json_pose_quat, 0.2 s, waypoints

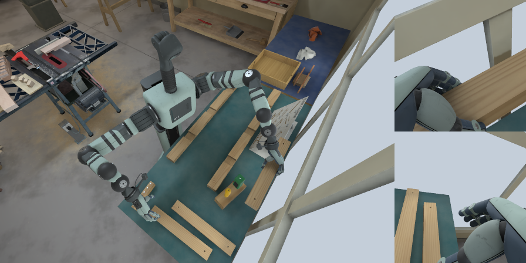R 452 -398 299, 16 43 -89, 94 -34 0, 80, tips 13 -7 104, 18 86 105, 3 86 105, -11 86 102. L 675 118 326, 13 -48 -87, -97 -26 0, 52, tips 12 -6 105, 17 -71 105, 3 -71 105, -11 -71 102. Base. Camera 723 -348 1206, -43 33 -84, 64 77 -2
{"right": {"position": [0.452, -0.398, 0.299], "rotation": [0.135, -0.797, -0.556, -0.191], "gripper": 0.080, "thumb": [0.013, -0.007, 0.104], "index": [0.018, 0.086, 0.105], "middle": [0.003, 0.086, 0.105], "ring": [-0.011, 0.086, 0.102]}, "left": {"position": [0.675, 0.118, 0.326], "rotation": [0.158, 0.766, -0.587, 0.206], "gripper": 0.052, "thumb": [0.012, -0.006, 0.105], "index": [0.017, -0.071, 0.105], "middle": [0.003, -0.071, 0.105], "ring": [-0.011, -0.071, 0.102]}, "base": [0.000, 0.000, 0.000]}

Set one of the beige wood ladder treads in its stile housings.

{"right": {"position": [0.453, -0.399, 0.298], "rotation": [0.136, -0.797, -0.556, -0.191], "gripper": 0.081, "middle": [0.004, 0.086, 0.105], "ring": [-0.011, 0.087, 0.102]}, "left": {"position": [0.677, 0.118, 0.326], "gripper": 0.037, "thumb": [0.015, -0.042, 0.096], "index": [0.017, -0.050, 0.102], "middle": [0.004, -0.060, 0.103], "ring": [-0.010, -0.067, 0.102]}, "base": [-0.013, 0.001, 0.018]}
